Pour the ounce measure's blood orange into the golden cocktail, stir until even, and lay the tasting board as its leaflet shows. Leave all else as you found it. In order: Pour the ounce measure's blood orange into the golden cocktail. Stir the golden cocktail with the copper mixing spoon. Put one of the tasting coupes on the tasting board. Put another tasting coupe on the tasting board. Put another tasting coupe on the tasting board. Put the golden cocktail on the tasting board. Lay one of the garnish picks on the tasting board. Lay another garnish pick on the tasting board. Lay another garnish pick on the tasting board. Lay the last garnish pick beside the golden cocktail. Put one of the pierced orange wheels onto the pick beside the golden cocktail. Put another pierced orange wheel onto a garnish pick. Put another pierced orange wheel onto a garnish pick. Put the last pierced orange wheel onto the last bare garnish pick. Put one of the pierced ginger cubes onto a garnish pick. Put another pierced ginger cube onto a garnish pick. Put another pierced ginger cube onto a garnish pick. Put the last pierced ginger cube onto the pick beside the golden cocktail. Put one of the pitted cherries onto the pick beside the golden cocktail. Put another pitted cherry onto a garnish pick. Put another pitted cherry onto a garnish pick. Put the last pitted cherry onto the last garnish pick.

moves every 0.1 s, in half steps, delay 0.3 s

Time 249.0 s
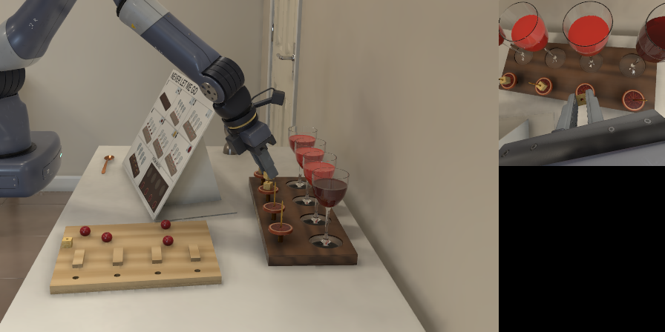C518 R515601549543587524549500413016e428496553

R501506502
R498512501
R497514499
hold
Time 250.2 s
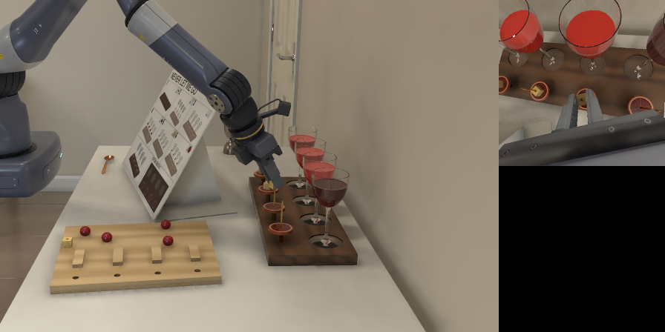C518 R516608550543587524549500413016e431500552

R498528501
R498518501
R498508501
R497502499
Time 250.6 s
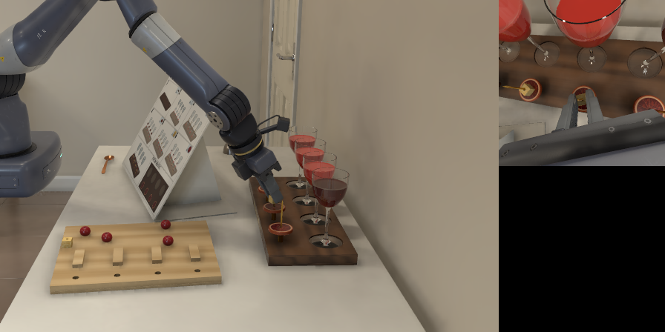C518 R516616550543587525549500413016e434505551

R497500499
hold
R498500501500502500517
hold
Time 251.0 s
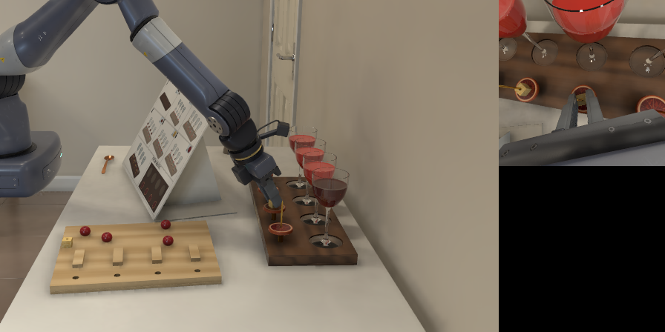C518 R516617550544587525549500413016e435505551

R497496499500500500500
R495484498
R490470496
R465456488500502500500
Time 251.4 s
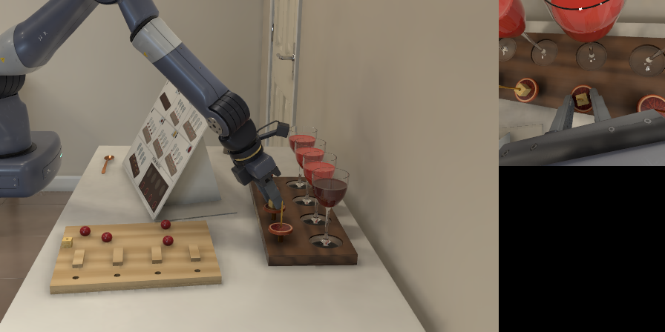C518 R516617550544587524549500413033e435505551

R437448476500504500500
R409454467500508500500
R396468461500510500500
R389482458500512500500
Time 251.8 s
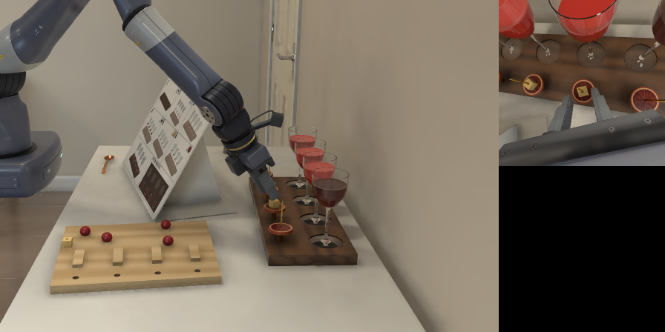C518 R509609547544587524547500412033e428497551

R386490457500512500500
R386498457499512503500
R386502457499514503500
R386508457501514502500
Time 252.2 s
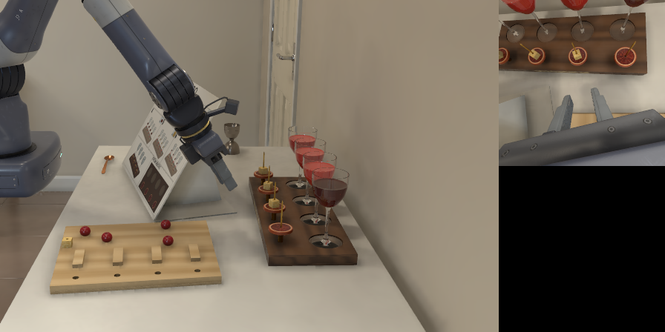C518 R485604539547586520540500408033e414485548

R384510456500514500500
R384514456500512500500
R386516457501512502500
R386522457499514503500
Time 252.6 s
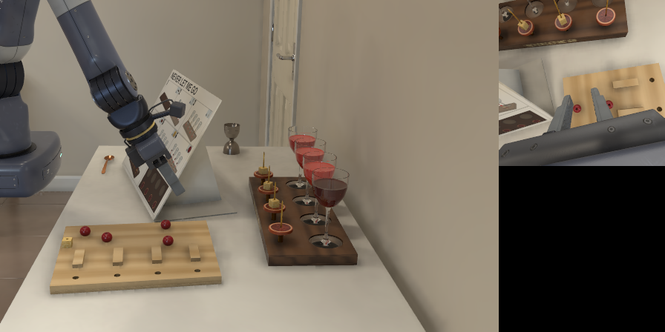C518 R461605530548586515530500405033e402479543

R389524458499514503500
R391528459500512500500
R398530461500512500500
R412532468499510503500
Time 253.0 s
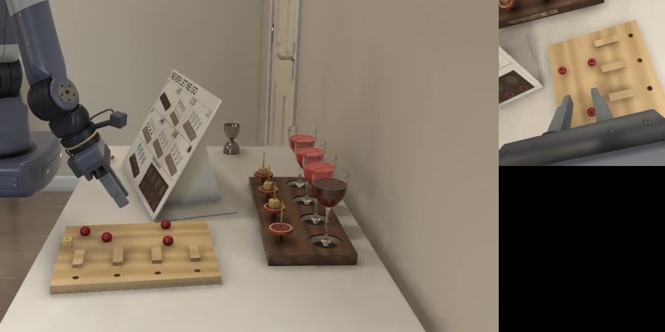C518 R436609521549587510520500402033e392478535

R432532475499506503500
R457528485
R477522492
R492512497
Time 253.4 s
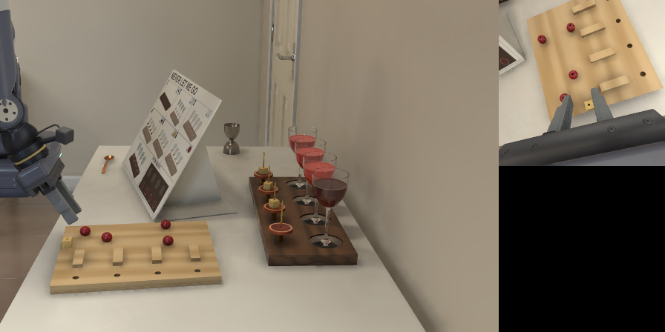C518 R418616514550586507513500401033e383482523

R497504499
hold
hold
hold
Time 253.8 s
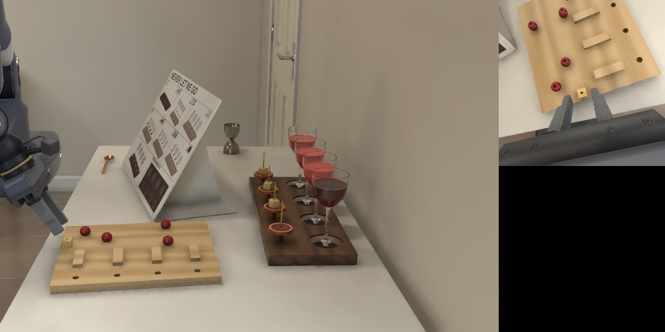C518 R415619513550587506513500401033e382484519

hold
R503500501
hold
hold
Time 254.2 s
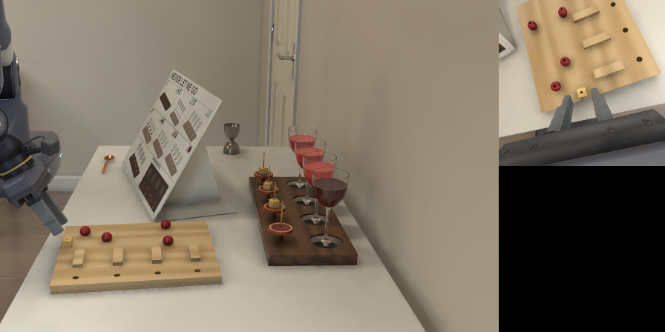C518 R414619513549587506513500401033e382484519

hold
R508506503
R512514504
R514524503
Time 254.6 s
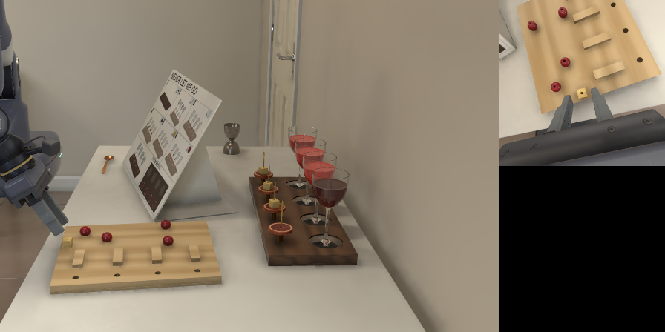C518 R415619513549587506513500401033e382484519

R512528504
R508526503
R501518502
R498508501
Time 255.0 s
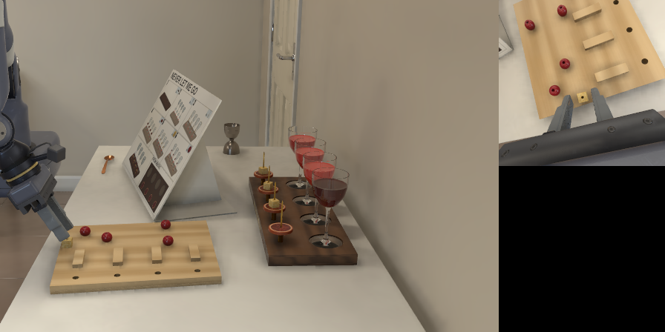C518 R418624514549587506513500401033e386489516

hold
hold
R500500500500500500477
hold
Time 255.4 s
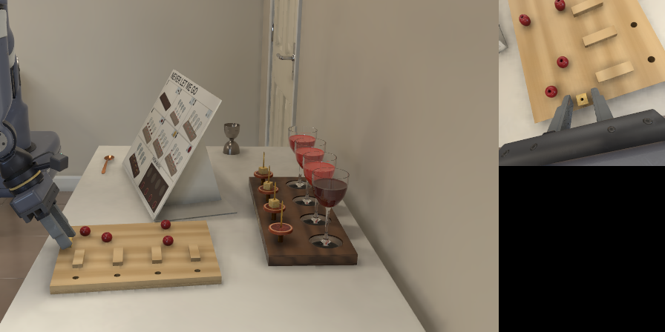C518 R418626514549587506513500401033e387491514

hold
hold
hold
R501496502
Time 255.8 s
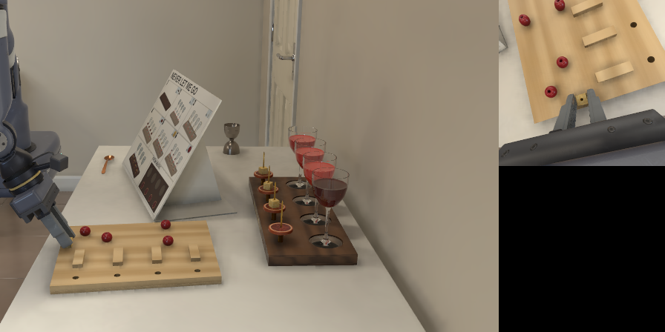C518 R418626514549587506513500401017e387491513

R501486502500500500493
R504472500
R520450501500498500500
R542432503
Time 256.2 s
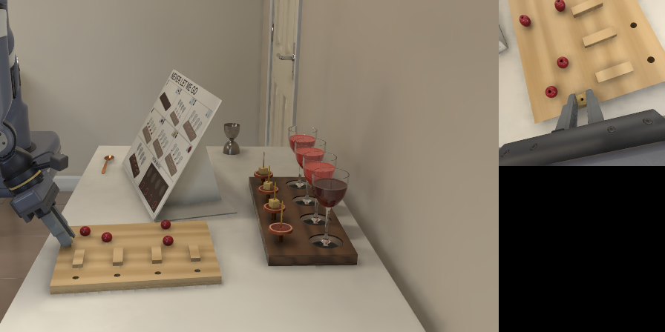C518 R418625514549587506513500401017e387490515

R569430507500494500500
R592438509499490498500
R602450509501488497500
R607456509502486499500
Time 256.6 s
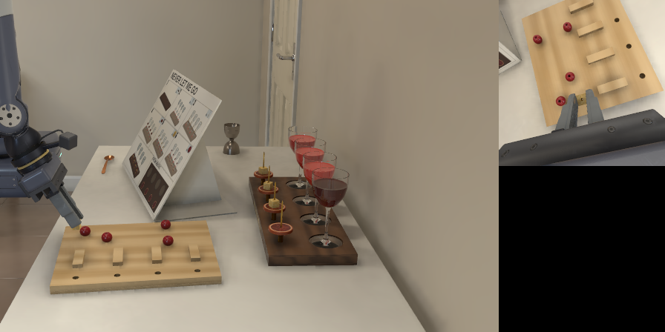C518 R427612514549587507516500401017e387480529

R609464508502486499500
R611470510501488497500
R613474509499488498500
R614478511499486498500
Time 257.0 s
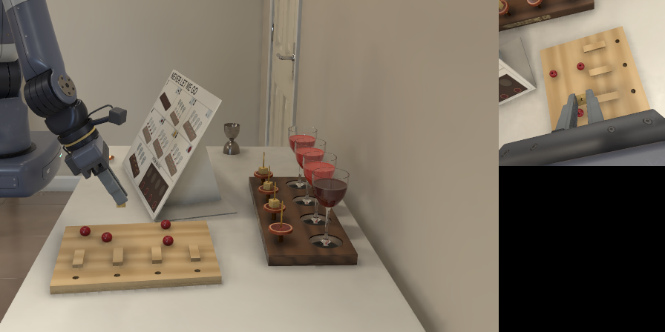C518 R449603516548587513526500403017e394478538

R612482511502486499500
R611484510502486499500
R613488509501486497500
R614492511499488498500
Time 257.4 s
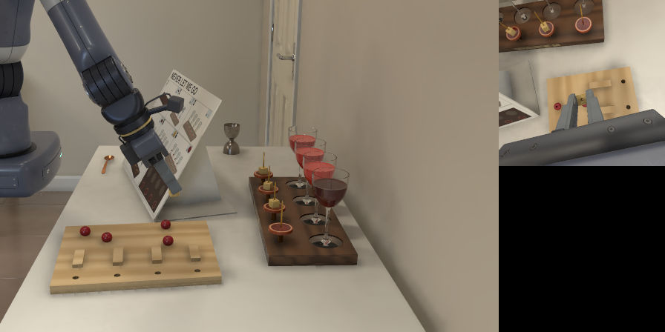C518 R474598518546587518535500406017e404482540

R611498510499488498500
R602502509499488498500
R587508507501492497500
R567512506501496497500
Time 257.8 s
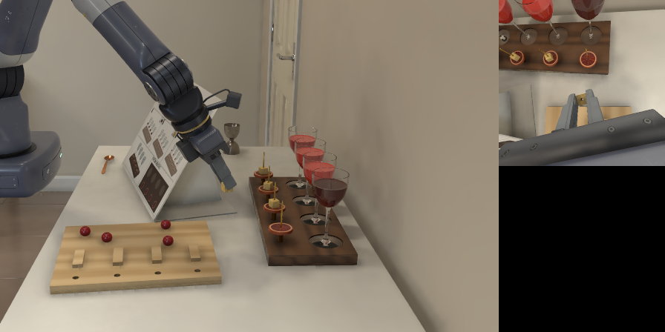C518 R498597519544587522544500410017e417491539

R543516505
R520514503
R504508500
hold
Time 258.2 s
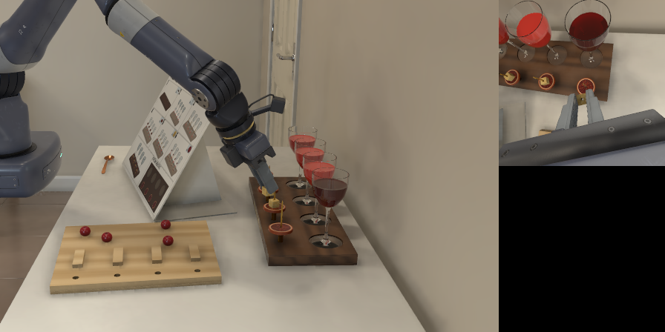C518 R514600520543587524548500412017e426501538

R497500499500498500500
R498498501
R498498501500500500500
R501498502
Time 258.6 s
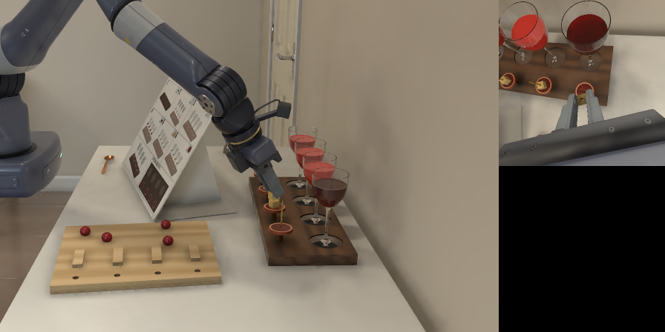C518 R515601520544587524549500413017e427502538

R511500506
R520502513
R519502514
R512500508
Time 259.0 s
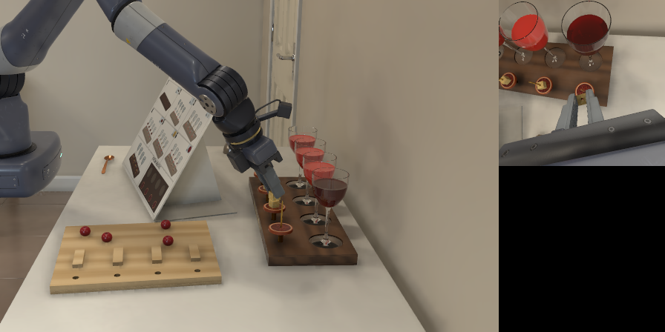C518 R516601521544587524549500413017e428503538

R503504503
R498508501
R498510501
R497512499
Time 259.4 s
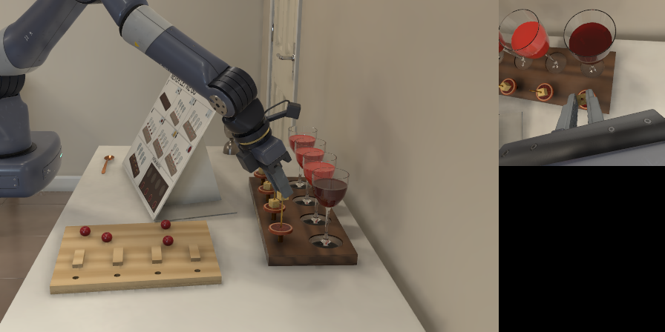C518 R519602523544587524549500413017e430505539

R498508501
hold
hold
hold
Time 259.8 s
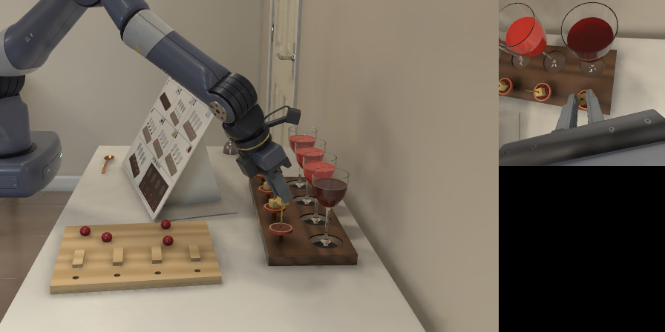C518 R519604523544587524549500413017e431506539

hold
hold
R496496500
hold
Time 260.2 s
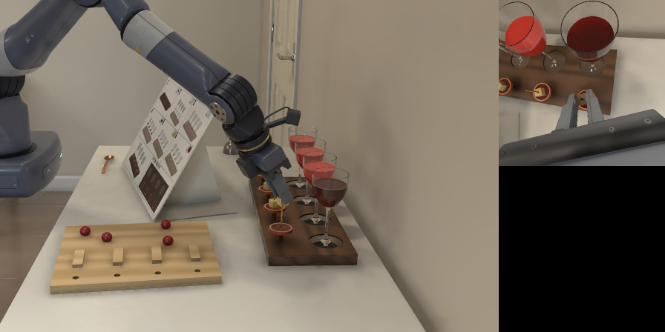C518 R519604523544587524549500413017e431506539

hold
hold
R498508501
R498518501
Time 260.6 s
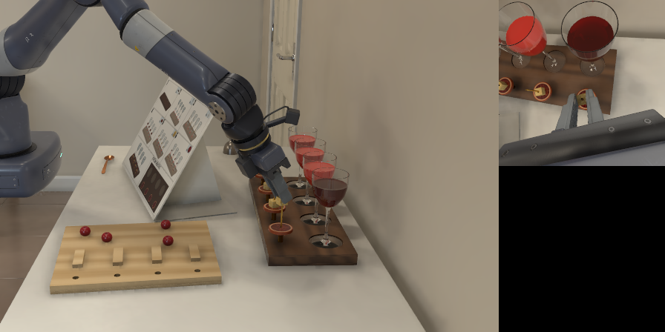C518 R519604523544587524549500413017e430506539

R498528501
R498536501
R498540501
R497536499
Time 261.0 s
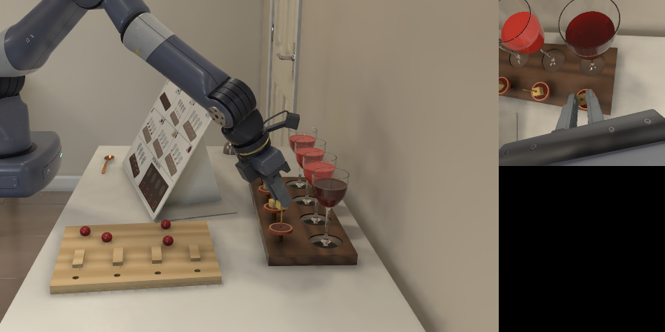C518 R519608523544587524549500413017e432508538

R497528499
R498518501
R498508501
hold
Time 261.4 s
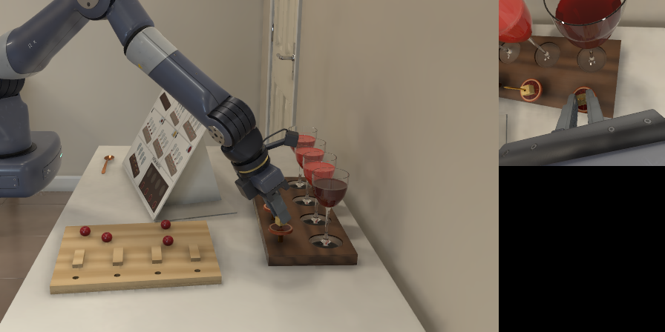C518 R519616522544587525549500413017e434512537

hold
R498498501500500500500
hold
hold
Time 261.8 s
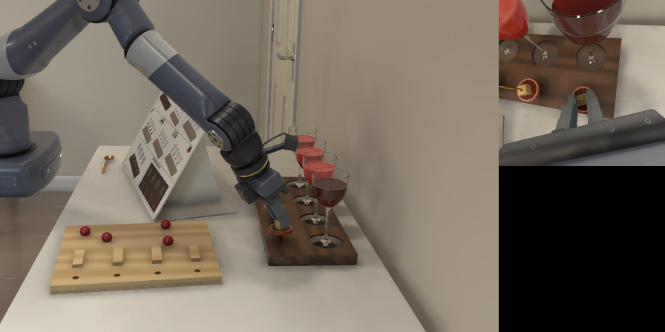C518 R519616522544586525549500413017e434513537

hold
R498502501500500500518
R496502501
R491492499
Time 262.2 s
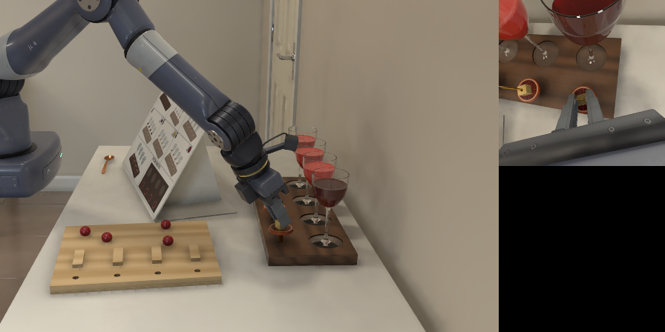C518 R519616523544586525549500413017e434513537

R480480497
R451476496500498500500
R424478492
R401484490500498500500
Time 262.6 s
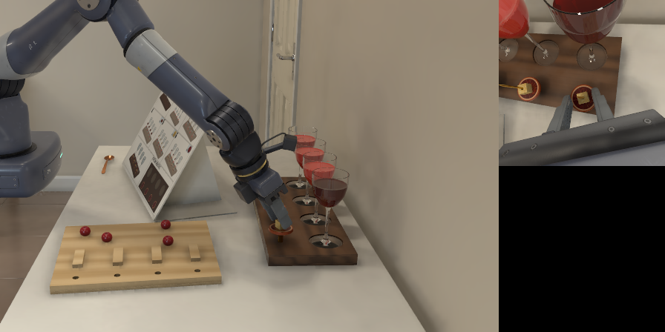C518 R517615522544586525549500413035e433511537

R390494490498496501500
R384502490499494503500
R386508489501494502500
R388514489
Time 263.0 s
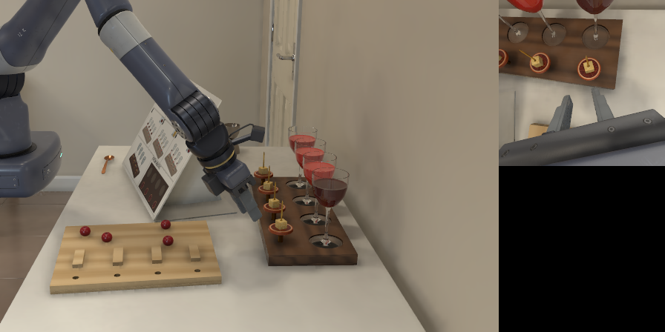C518 R497612521544586525550499414035e423499535

R392518489500496500500
R408520491
R429520494501496502500
R455516496
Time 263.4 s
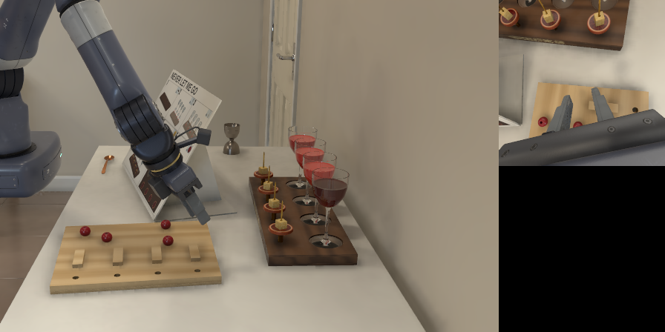C518 R473615519543586527553500415035e413493531

R476514499
R489508500
hold
hold
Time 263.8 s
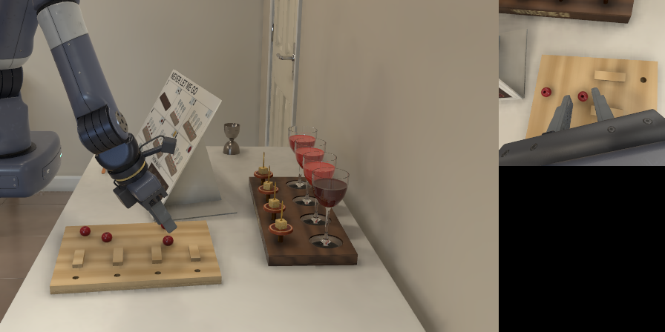C518 R463619518542586528555500416035e410493527

hold
hold
hold
R500502500
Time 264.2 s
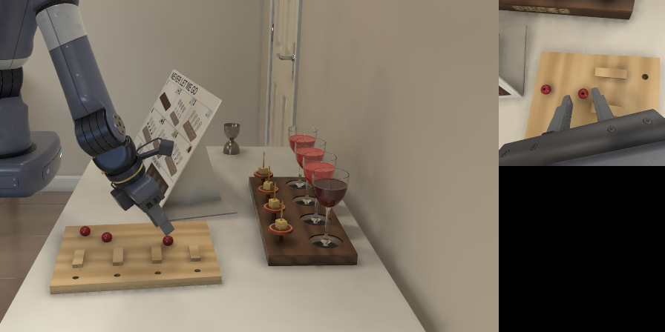C518 R462619518542587528555500416035e410493527

hold
hold
hold
R504504505
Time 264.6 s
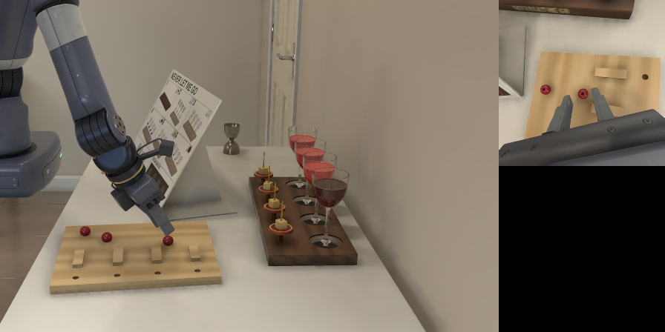C518 R462619518542587528555500416035e410493527

R509512507
R510522509
R507528506
R504526505
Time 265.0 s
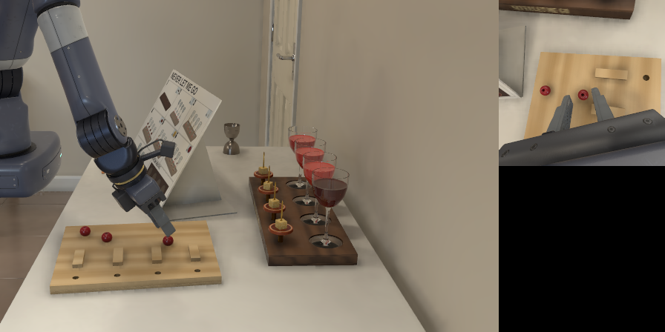C518 R463621518542587528555500416035e412494527

R501518502
hold
R498502501
R498500501
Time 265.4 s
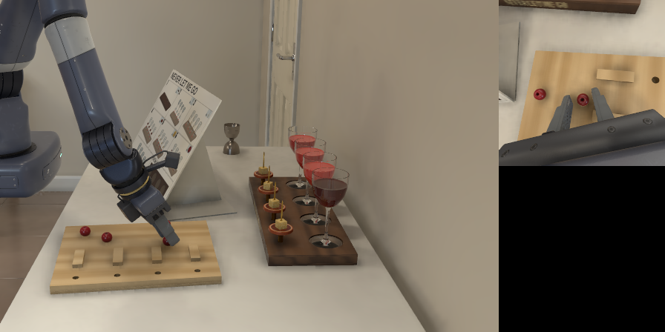C518 R465626519542587528555500416035e415498525

hold
R498498501500500500478
hold
hold
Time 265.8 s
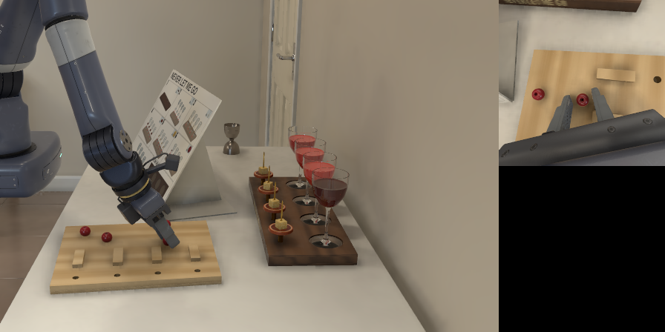C518 R465626519542587528555500416035e415498525

hold
hold
hold
R500498500499500498492
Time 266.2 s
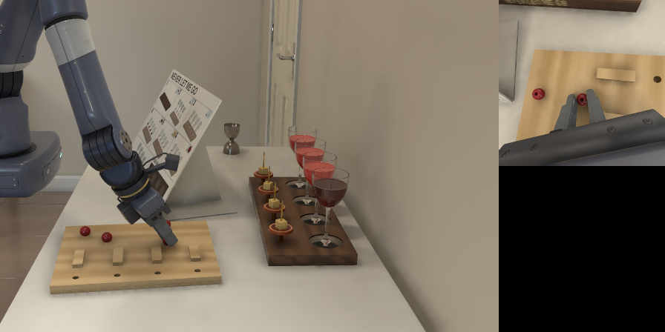C518 R465626519542587528555500416019e415498525

R500486500
R504472500
R527456502
R553442503500502500504
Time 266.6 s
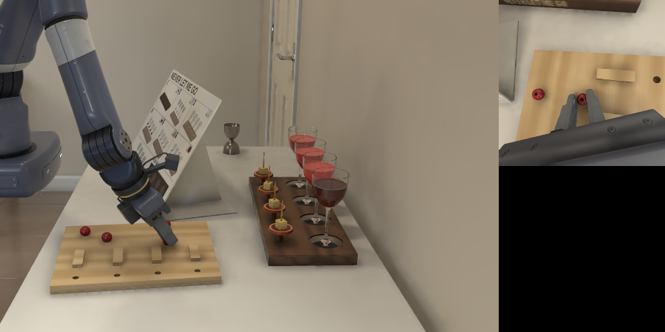C518 R465625519542586527555500416018e414497526

R577438504500504500500
R594442504500504500500
R603446504500504500500
R604450506500504500500
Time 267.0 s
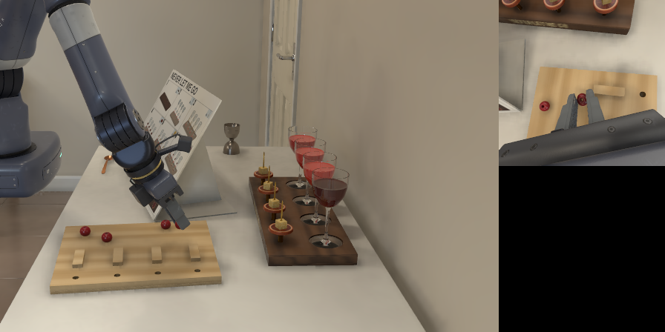C518 R475614519542587527553500415018e414493532

R604456506499506498500
R600464503
R585472503501504497500
R568482503
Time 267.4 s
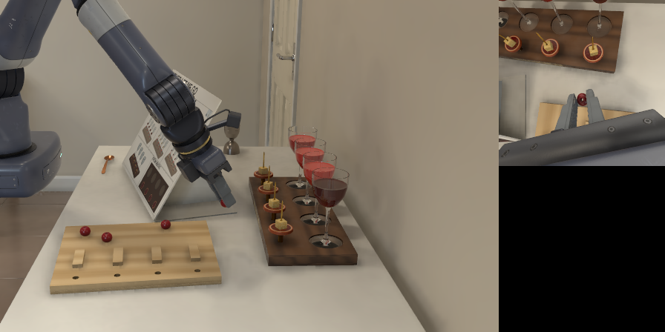C518 R498604520543587525551500414018e420495537

R546492503
R527502502
R509502501
hold
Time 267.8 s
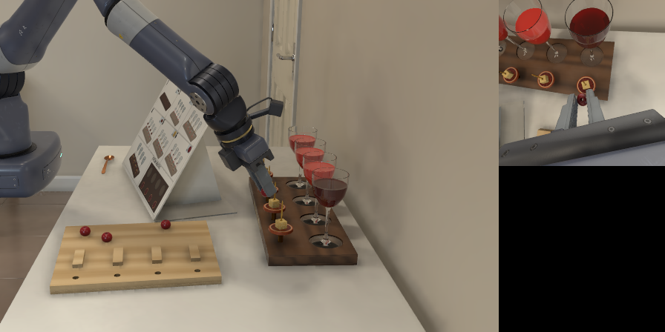C518 R513600520543587524549500413018e426501538

R498498501
hold
R501500502
R509500507
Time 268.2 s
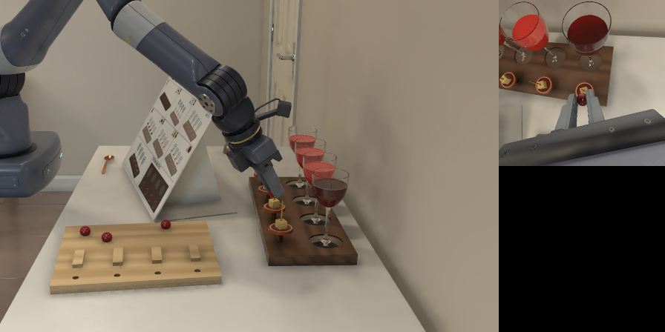C518 R515600520544587524549500413018e427502538

R520502513
R518502512
R509502507
R503502503
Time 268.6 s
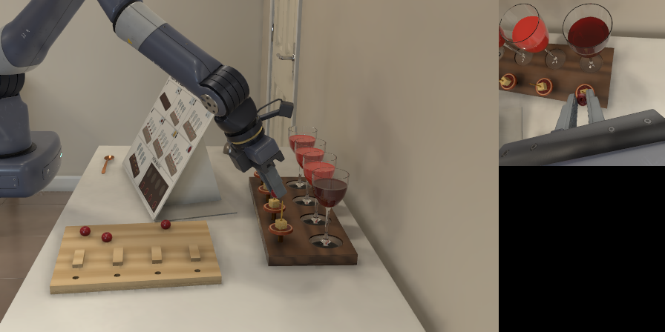C518 R517601522544587524549500413018e429504539

R501506502
R498512501
R498514501
hold
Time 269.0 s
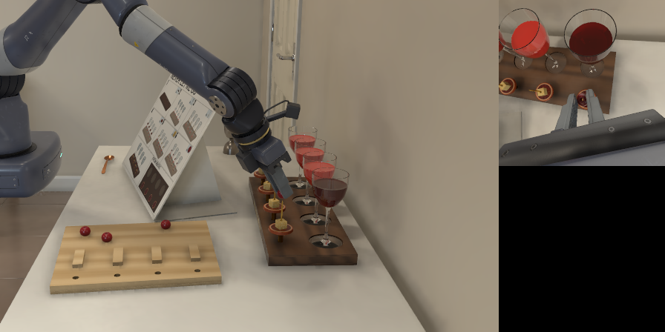C518 R519602523544587524549500413018e430505539

hold
hold
hold
hold
